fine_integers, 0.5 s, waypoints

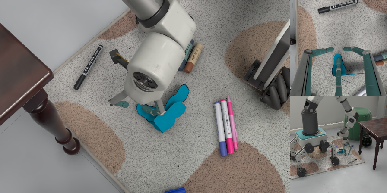R 423 -77 31, -1 -20 -98, -84 54 -10, 38, tips 0 -26 200, 22 13 200, -22 13 200. Base. Camera 662 149 916, -27 -23 -93, -60 80 -2
42323,-7738,3095,14385,-26602,2570,3839,0,-2570,19951,2216,1296,19983,-2191,1285,19976,0,0,0

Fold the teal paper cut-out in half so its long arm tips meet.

42393,-6624,3094,14466,-26264,3046,3826,0,-2575,19947,2246,1325,19975,-2213,1300,20038,14,-18,2
